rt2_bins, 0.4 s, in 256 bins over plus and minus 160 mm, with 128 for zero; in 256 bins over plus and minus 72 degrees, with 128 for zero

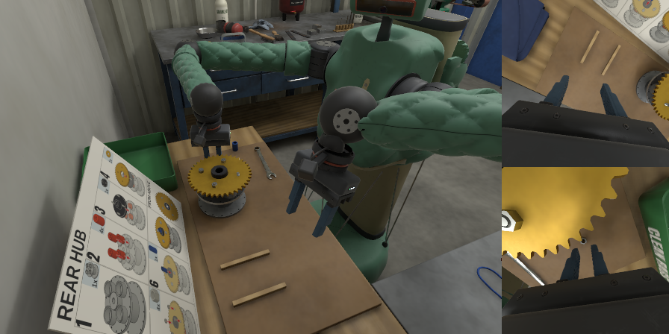R 660 -13 58, 0 0 -100, 90 -44 0, 22. L 626 396 191, 30 5 -95, 16 -99 0, 60. Camera 883 673 616, -35 -69 -63, -88 47 -1

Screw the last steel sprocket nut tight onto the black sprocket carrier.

0 130 135 106 128 128 128 203 128 128 128 128 128 128 116
